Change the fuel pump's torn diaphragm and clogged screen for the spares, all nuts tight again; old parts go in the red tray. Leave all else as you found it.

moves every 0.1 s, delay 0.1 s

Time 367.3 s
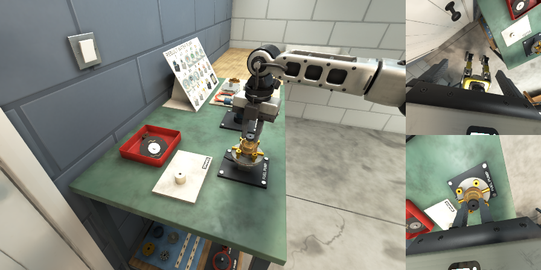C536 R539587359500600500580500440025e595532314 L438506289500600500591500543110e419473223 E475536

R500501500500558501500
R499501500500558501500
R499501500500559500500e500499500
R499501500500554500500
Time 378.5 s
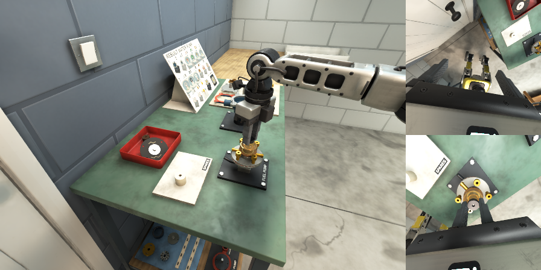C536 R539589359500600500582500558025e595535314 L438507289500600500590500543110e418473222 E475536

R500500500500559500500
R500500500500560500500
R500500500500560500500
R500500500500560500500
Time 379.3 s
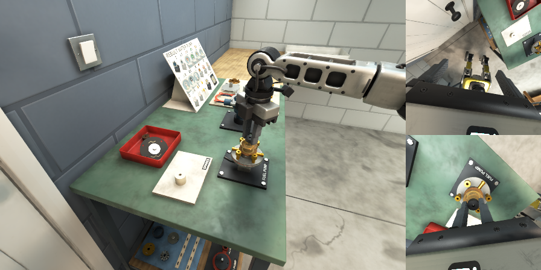C536 R539588359500600500539500408025e596533314 L438507289500600500591500543110e419473222 E475536

R500500500500556500500
R500500500500535500500
R500500500500513500500
hold
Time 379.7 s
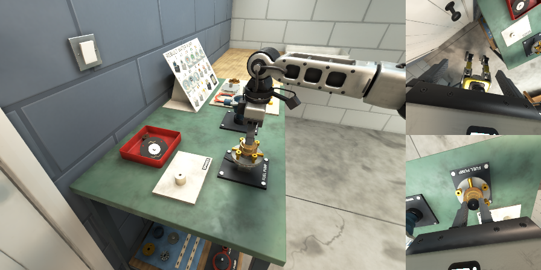C536 R539588359500600500467500405025e596533314 L438507289500600500590500543110e419473222 E475536

hold
R500500500500475500511
R500500500500450500500e501498499
R500500500500441500500
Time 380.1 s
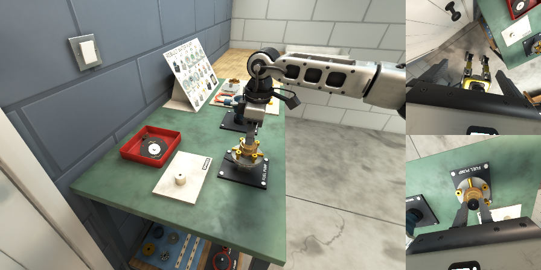C536 R539588359500600500479500402030e596534314 L438507289500600500590500543110e419473222 E475536

R500499500500441500500
R500500500500440500500
R500500500500440500500
R500500500500440500500e501498499
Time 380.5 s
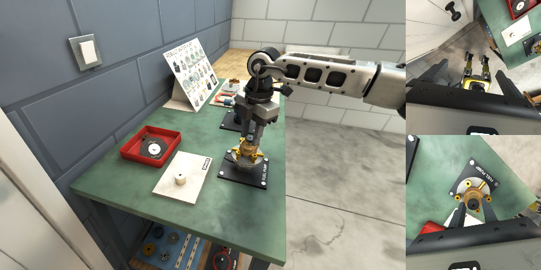C536 R539588359500600500562500422036e596534314 L438507289500600500590500543110e419473222 E475536

R500500500501440500500
R500500501501440500500
R500500500500441500500
R500500500500441500500
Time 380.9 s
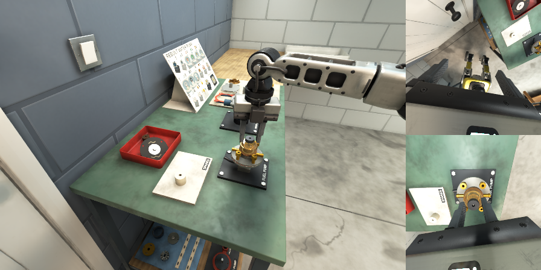C536 R539588359500600500599500489036e596534314 L438507289500600500591500543110e418473222 E475536

R500500500500440500500
R500500500500440500500e501498499
R500500500500440500500
R500500500500440500500
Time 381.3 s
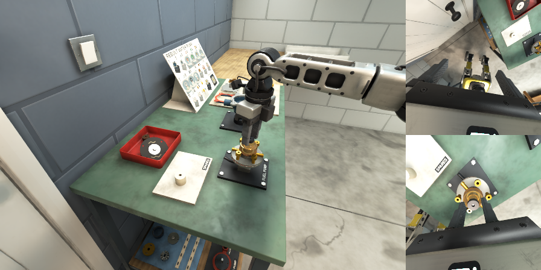C536 R539588359500600500563500578036e595534314 L438507289500600500591500543110e418473222 E475536

R500500500500441500500
R500500500500441500500
R500500500500440500500
R500500500500440500500e499496500
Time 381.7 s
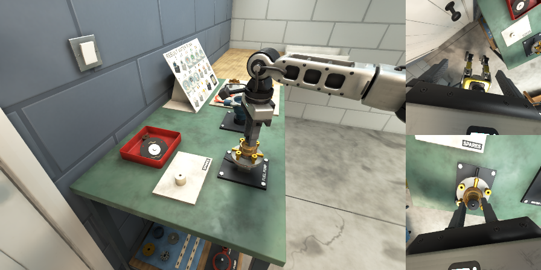C536 R539588359500600500480500598036e595535314 L438507289500600500590500543110e418473222 E475536

R500500500500440500500
R500500500500440500500
R500500500500441500500
R500500500500441500500
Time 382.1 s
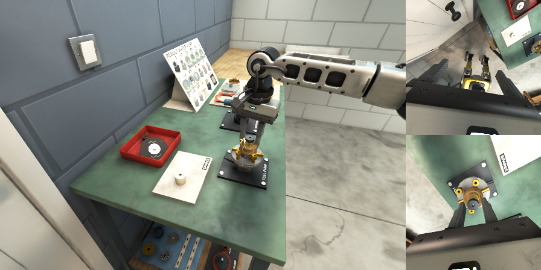C536 R539588359500600500411500545036e595534314 L438507289500600500590500543110e419473223 E475536

R500500500500440500500
R500500500500440500500
R500500500500449500485
R500500500500490500500e501497499
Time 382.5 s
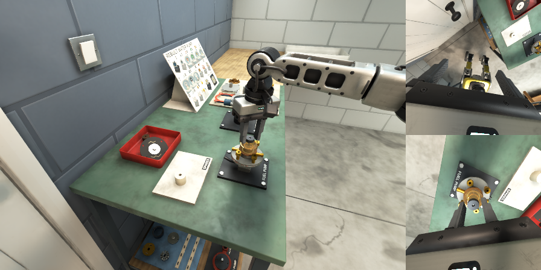C536 R539588359500600500409500459036e595535314 L438507289500600500591500543110e419473222 E475536

R500500500500534500500
R500500500500555500500
R500500500500559500500
R500500500500560500500
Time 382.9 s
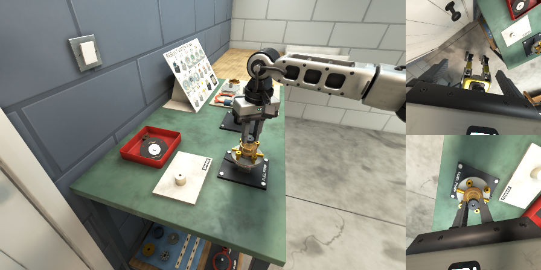C536 R539588359500600500401500484025e596535314 L438507289500600500591500543110e418473222 E475536

R500500500500560500500e499496500
R500500500500560500500
R500500500500560500500
R500500500500560500500
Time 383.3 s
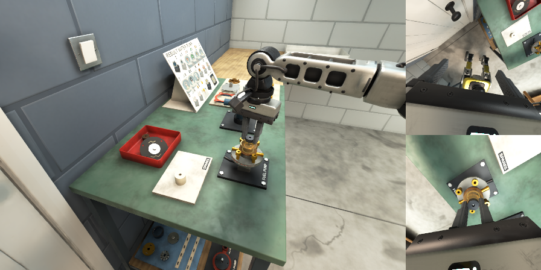C536 R539588359500600500426500567025e595533314 L438507289500600500590500543110e419473223 E475536

R500500500500560500500
R500500500500560500500
R500500500500559500500
R500500500500559500500e501497499
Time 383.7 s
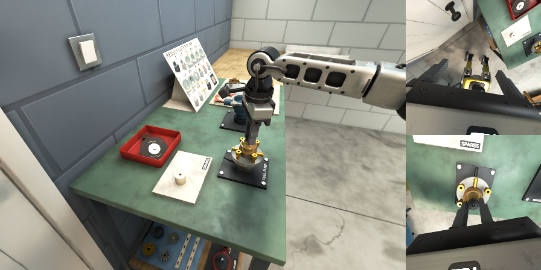C536 R539588359500600500506500600025e595534314 L438506289500600500591500543110e419473223 E475536

R500500500500560500500
R500500500500560500500
R500500500500560500500
R500500500500560500500
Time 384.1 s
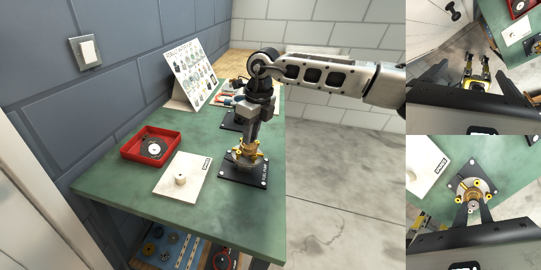C536 R539588359500600500574500567025e595534314 L438507289500600500591500543110e419473222 E475536

R500500500500560500500
R500500500500560500500e501497499
R500500500500559500500
R500500500500559500500
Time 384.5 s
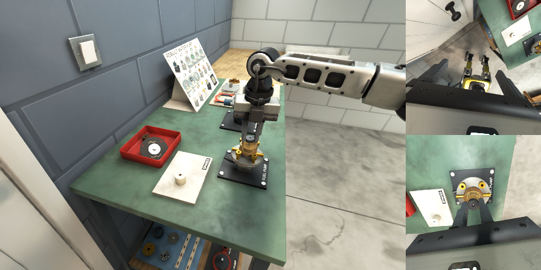C536 R539588358500600500596500473025e595534314 L438507289500600500591500543110e419473222 E475536

R500500500500560500500
R500500500500560500500
R500500500500560500500e501497499
R500500500500560500500
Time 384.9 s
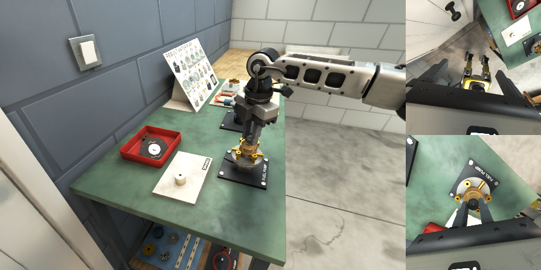C536 R539588358500600500540500408025e595534314 L438507289500600500590500543110e418473222 E475536

R500500500500555500500
R500500500500535500500
hold
R500500500500502500500
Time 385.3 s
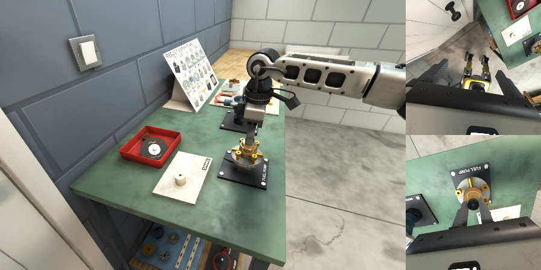C536 R539589359500600500468500405025e595534314 L438507289500600500590500543110e418473222 E475536

hold
R500500500500496500511
R500500500500475500500
R500500500500453500500
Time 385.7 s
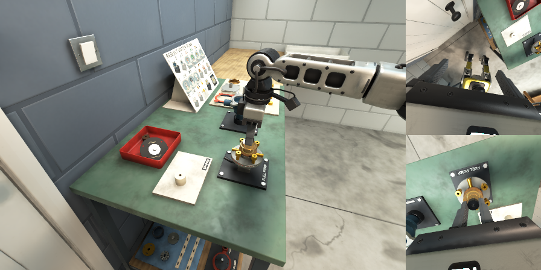C536 R539589359500600500466500406025e595534314 L438507289500600500590500543110e418473222 E475536

R500500500500443500500
R500500500500441500500e501498499
R500500500500440500500
R500500500501440500500
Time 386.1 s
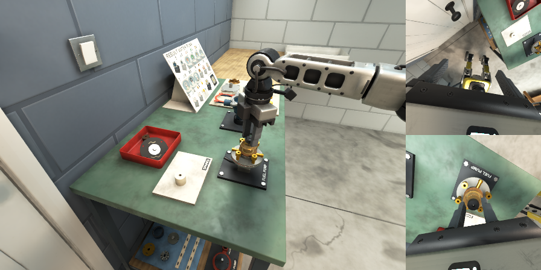C536 R539589359500600500543500410036e595534314 L438507289500600500591500543110e418473222 E475536

R500500500500440500500
R500500500500440500500
R500500500500440500500
R500500500500440500500e499497500
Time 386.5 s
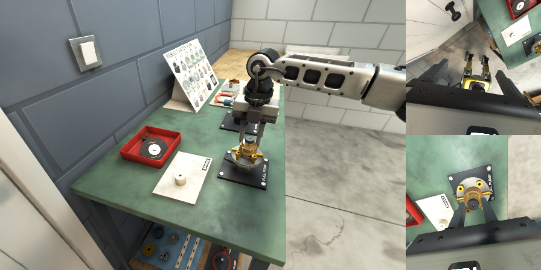C536 R539589359500600500598500478036e595535314 L438507289500600500590500543110e418473222 E475536

R500500500500441500500
R500500500500441500500
R500500500500440500500
R500500500500440500500
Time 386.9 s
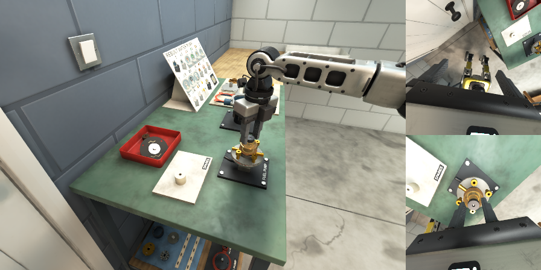C536 R539588358500600500579500562036e595533314 L438506289500600500590500543110e419473223 E475536

R500500500500440500500
R500500500500440500500e500499500
R500500500500440500500
R500500500500441500500
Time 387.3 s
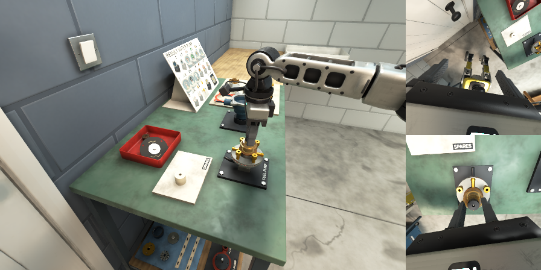C536 R539588359500600500501500600036e595534314 L438507289500600500591500542110e419473222 E475536

R500500500500441500500
R500500500500440500500e501498499
R500500500500440500500
R500500500500440500500
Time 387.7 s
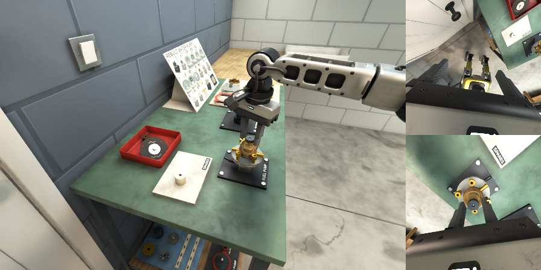C536 R539588359500600500423500564036e596534314 L438507289500600500590500543110e418473222 E475536

R500500500500440500500
R500500500500448500484
R500500500500489499500
R500500500500533499500
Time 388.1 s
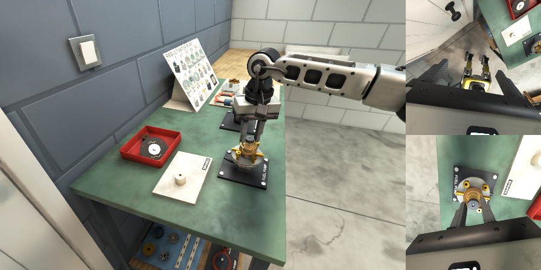C536 R539588359500600500401500484025e596535314 L438507289500600500590500543110e418473222 E475536

R500500500500554500500e499496500
R500500500500558500500
R500500500500558500500
R500500500500557500500
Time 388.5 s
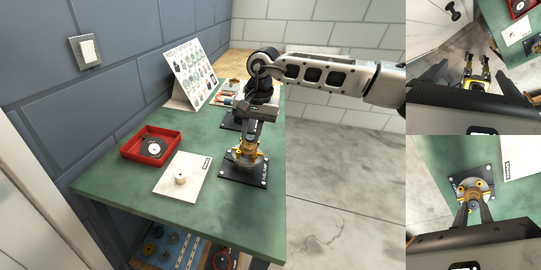C536 R539588359500600500411500546025e595533314 L438506289500600500590500543110e419473223 E475536

R500500500500557500500
R500500500500558500500
R500500500500558500500e500498500
R500500500500558500500
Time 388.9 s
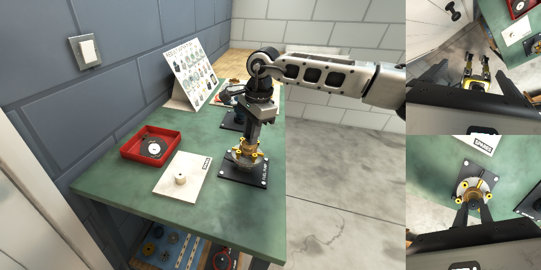C536 R539588359500600500477500597025e595534314 L438506289500600500591500543110e419473223 E475536

R500500500500558500500
R500500500500558500500
R500500500500558500500
R500500500500558500500e501498499
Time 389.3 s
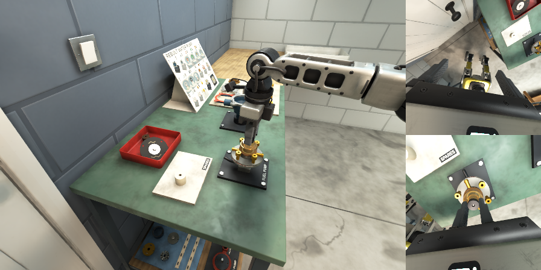C536 R539588359500600500550500586025e595534314 L438507289500600500590500543110e418473222 E475536

R500500500500557500500
R500500500500557500500
R500500500500558500500
R500500500500557500500e501497499
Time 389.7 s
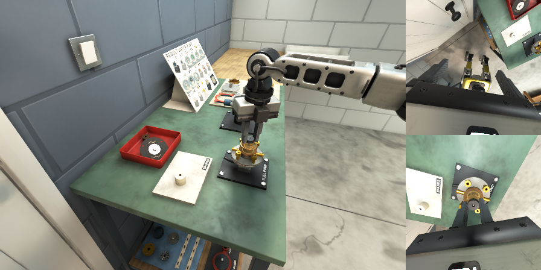C536 R539588359500600500600500508025e595534314 L438507289500600500590500543110e418473222 E475536

R500500500500549500500
R500500500500539500500
R500500500500523500500
hold
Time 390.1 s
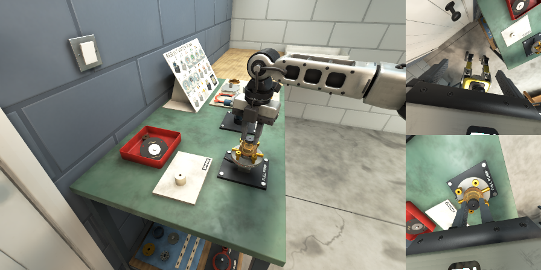C536 R539589359500600500581500441026e596534314 L438507289500600500590500543110e418473222 E475536

hold
hold
R500500500500519500500
R500500500500535500500
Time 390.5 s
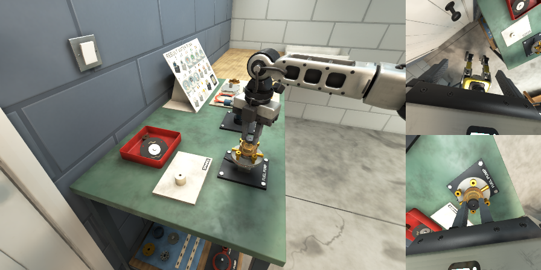C536 R539589359500600500576500435025e596534314 L438507289500600500590500543110e418473222 E475536

R500500500500526500500
R500500500500510500500
hold
hold
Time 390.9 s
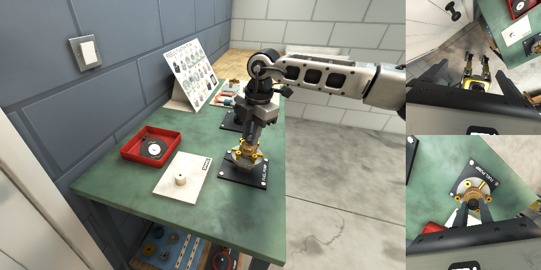C536 R539589359500600500551500414025e596534314 L438507289500600500590500543110e418473222 E475536

R500500500500500500513
hold
hold
hold
